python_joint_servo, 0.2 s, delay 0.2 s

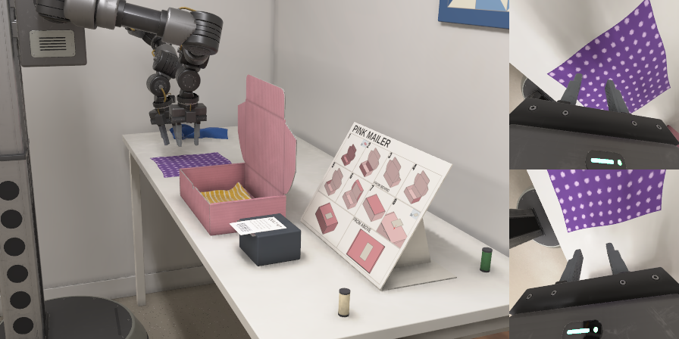R joints 78 13 -109 101 -66 -15 83, 432 -68 903, -1 9 -100, 100 5 0, 44. L joints 70 21 -112 109 -67 -40 43, 416 156 850, 21 1 -98, 72 -68 15, 44. Torso joints 867. Base. Camera 87 -2035 1412, 27 92 -29, 96 -28 1
right.servo_j([1.361, 0.220, -1.896, 1.765, -1.149, -0.260, 1.455])
right.gripper.move(0.044)
left.servo_j([1.218, 0.372, -1.961, 1.903, -1.174, -0.690, 0.751])
left.gripper.move(0.044)
torso.move(0.867)
base.move(0.000, 0.000, 0.000)

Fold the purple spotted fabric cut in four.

right.servo_j([1.337, 0.167, -1.909, 1.651, -1.136, -0.247, 1.398])
left.servo_j([1.209, 0.404, -1.900, 1.828, -1.177, -0.587, 0.885])
